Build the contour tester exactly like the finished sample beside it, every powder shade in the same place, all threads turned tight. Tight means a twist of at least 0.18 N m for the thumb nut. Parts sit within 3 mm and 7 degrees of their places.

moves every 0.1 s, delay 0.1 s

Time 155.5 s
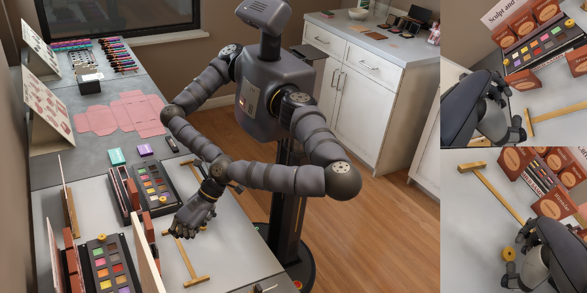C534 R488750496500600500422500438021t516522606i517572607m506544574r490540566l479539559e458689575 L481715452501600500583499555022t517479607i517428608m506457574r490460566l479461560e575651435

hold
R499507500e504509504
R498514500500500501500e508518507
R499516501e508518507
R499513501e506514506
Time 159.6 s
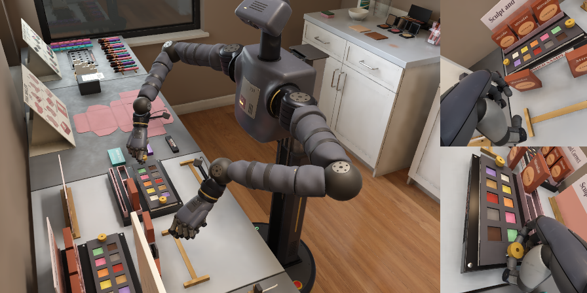C534 R426741576500600500489500401012t517529606i518565607m506545563r490543556l478542551e451661668 L481715452501600501583499555022t517479607i517428608m506457574r490460566l479461560e575651435

hold
R500501500
R500503501
R501504501
R501505501
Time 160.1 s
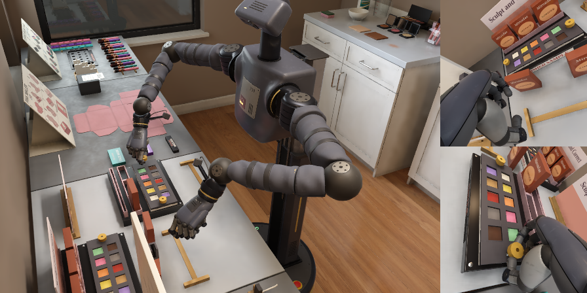C534 R426742576500600500489500401012t517529606i518565607m506545563r490543556l478542551e451662668 L481715452501600501583499555022t517479607i517428608m506457574r490460566l479461560e575651435

R500505500
R500505500
R500504500
R500504500
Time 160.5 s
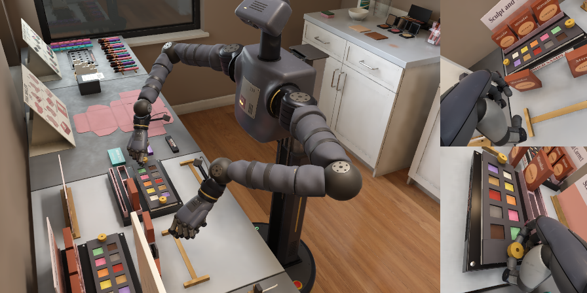C534 R426744576500600500489500401012t517529606i518565607m506545563r490543556l478542551e451663668 L481715452501600500583499555022t517479607i517428608m506457574r490460566l479461560e575651435

R500504500
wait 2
Rt500504499i500496499
Rt500501500i500499500
Rt500499500i500501500
Rt500498500i500502500
Rt500496500i500503500
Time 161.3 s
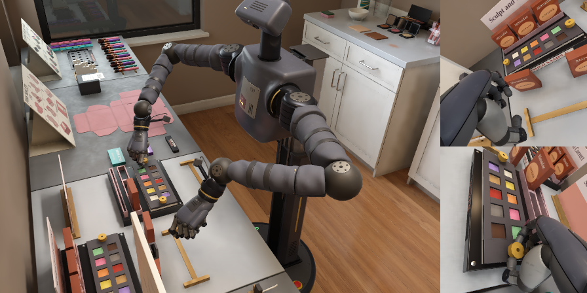C534 R426745576500600500489500401013t517528606i517567607m506545563r490543556l478542551e451663667 L481715452501600500583499555022t517479607i517428608m506457574r490460566l479461560e575651435

Rt499495501i499504500
Rt499495500i499504500m500499505r500498504l501498502
Rm500498507l500498505
R500498501t500499500m500499507r500498506l501498505 L500499502500501500500
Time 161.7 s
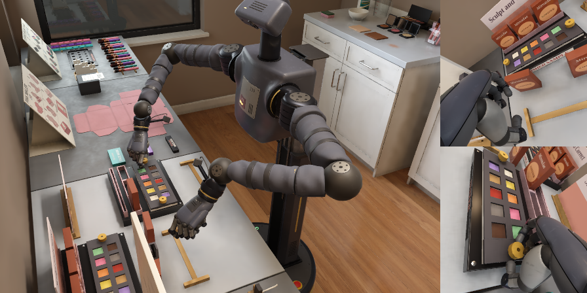C534 R426745576500600500489500401021t516522606i517571607m506544566r490542558l479540552e450663667 L481715452501600501583499555022t517479607i517428608m506457574r490460566l479461560e575651435

R497488506500506500500m500500506l500499502 L497495511500506500500
R494479513500513500500r499500504l500500502 L494492523500512501500
R491477522500519500500r500500502l500500502 L491498537500518501500
R488480529500524500500m500500501r500500502 L488506547500523500500
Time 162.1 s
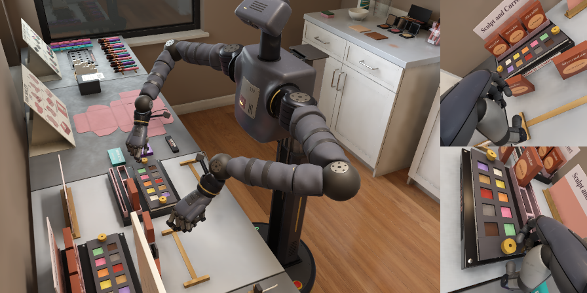C534 R424739580500600500476500403021t517522606i517572607m506543573r490541563l478539557e453661671 L479713459500600500590500544022t517479607i517428608m506457574r490460566l479461560e574651435

R485482532500527500500r500500502l501500502 L487512550500525500500e471502498
R485484533500527500500 L487514549500525500500e468501499
R485485534500527500500 L487513548500525500500
R485486534500527499500l500500501 L487514548500525500500
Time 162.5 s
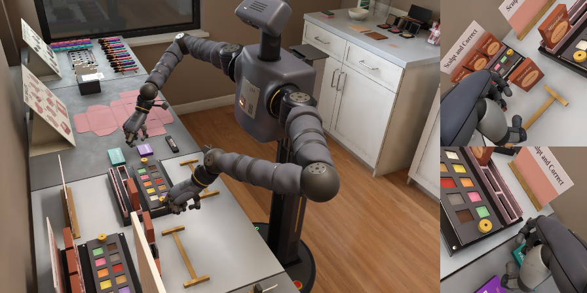C534 R419732592500600500444500417021t517522606i517572607m506543574r490541565l479539559e463657682 L474718478501600500599499512022t517479607i517428608m506457574r490460566l479461560e562652434

R485487534500527499500 L487515548501525501500
R485488535500527500500 L487515548501525501500e460505507
R485490535500527500500 L488515548500525500500e456502510
R485493533500526500500 L488515548500525500500
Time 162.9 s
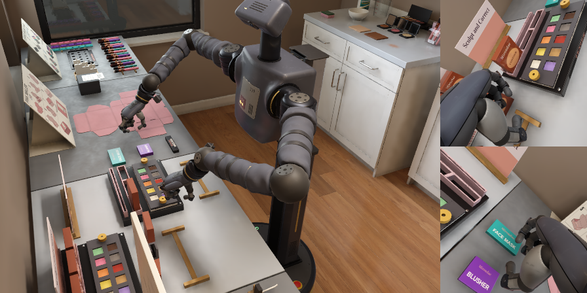C534 R411726610500600500412500452021t517522606i517572607m506543574r490541566l479539560e471655688 L467725502500600499595499469022t517479607i517428608m506457574r490460566l479461560e544655436

R489502524501519500500 L487516548501525500500
R494510514501511500500 L487517547501525500500
R497509506500505500500 L488517547501525501500
L488518547500525501500e453500530
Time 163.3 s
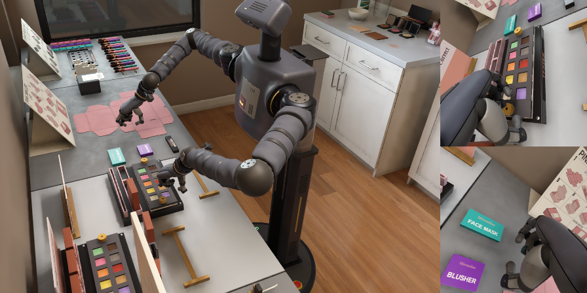C534 R407727619500600500403500474021t517522606i517572607m506543574r490541566l479539560e473654690 L463732521501600499579499439022t517479607i517428608m506457574r490460566l479461560e524656443

R501500500 L488519546500525500500e453495534
L488519543500524500500e457497537
L491518532501518501500e470504530
L495516520501512501500
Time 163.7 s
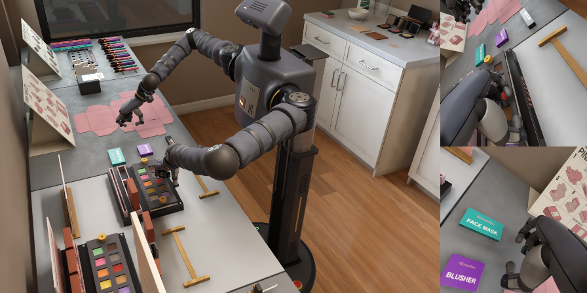C534 R407728619500600500403500476021t517522606i517572607m506543574r490541566l479539560e473654690 L457741543500600499548499412022t517479607i517428608m506457574r490460566l479461560e503656458

L499510508
hold
L500500499
L500500500500500500500
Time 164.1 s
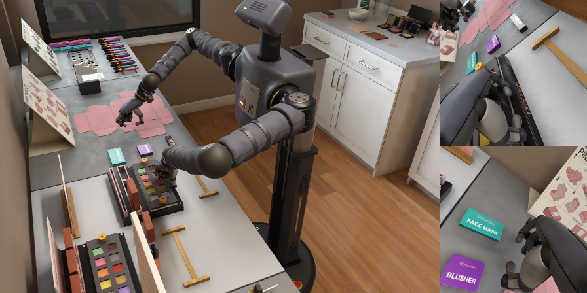C534 R407728619500600500403500476021t517522606i517572607m506543574r490541566l479539560e473654690 L456745547500600500541500409022t517479607i517428608m506457574r490460566l479461560e499658464

hold
hold
L499505498500501500500
L498509497500502500500
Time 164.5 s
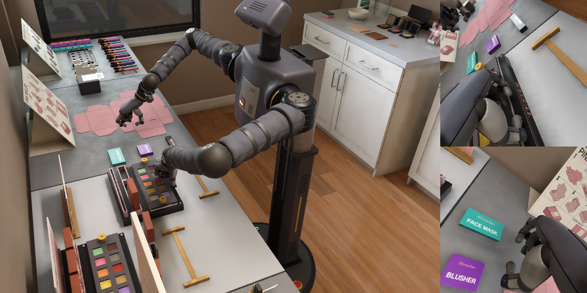C534 R407728619500600500403500476021t517522606i517572607m506543574r490541566l479539560e473654690 L456745547500600500541500409022t517479607i517428608m506457574r490460566l479461560e499658464

L498507498500502500500
L497502499
L499500499
L501499500
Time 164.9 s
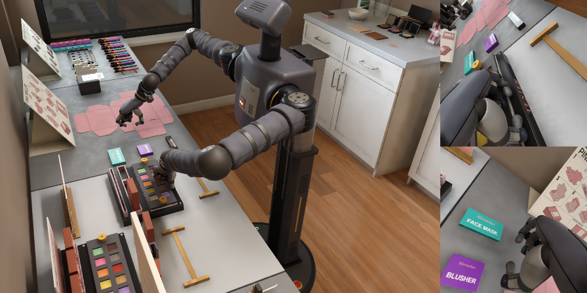C534 R407728619500600500403500476021t517522606i517572607m506543574r490541566l479539560e473654690 L455747546500600500539500408022t517479607i517428608m506457574r490460566l479461560e499661464

L502496501t499499499
L503493501
hold
hold
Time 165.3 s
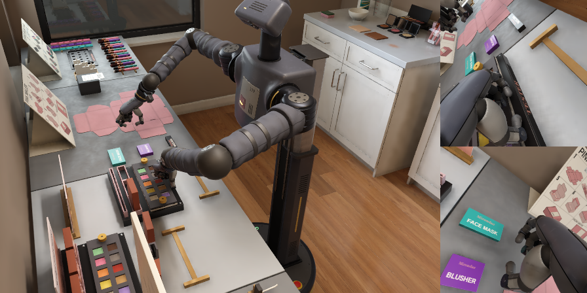C534 R407728619500600500403500476021t517522606i517572607m506543574r490541566l479539560e473654690 L456746546500600500539500408021t517478606i517428608m506457574r490460566l479461560e499659463

hold
hold
Le502503498
Le507518496
L501499501e513530493
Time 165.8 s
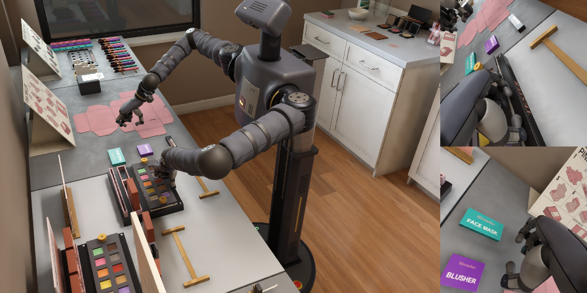C534 R407728619500600500403500476021t517522606i517572607m506543574r490541566l479539560e473654690 L456746546500600500539500408021t517478606i517428608m506457574r490460566l479461560e499660463

Le514532494
Le514531496
Le514531499
L500500500e515532501
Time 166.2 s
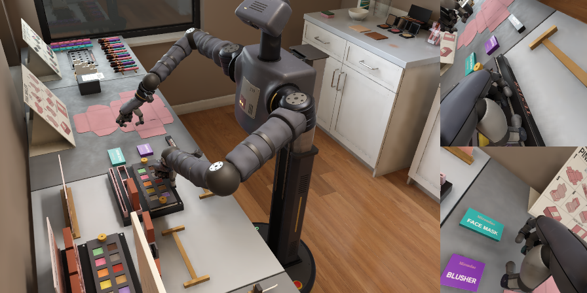C534 R407728619500600500403500476021t517522606i517572607m506543574r490541566l479539560e473654690 L456745547500600500539500408021t517478606i517428608m506457574r490460566l479461560e505673460

Le514531503
Le510521503
hold
L500500500
